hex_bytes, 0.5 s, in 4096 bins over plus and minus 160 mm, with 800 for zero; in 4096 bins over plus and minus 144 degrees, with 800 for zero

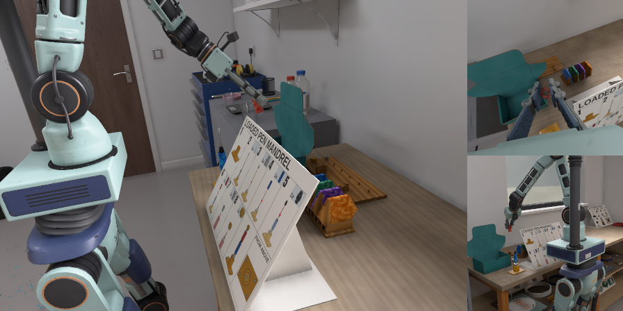R 56 204 896, 70 71 -7, 2 -11 -99, 20. Base. Camera 501, -4 39 92, 100 9 0

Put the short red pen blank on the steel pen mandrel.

5C181866A78E7918ECFFF800800800
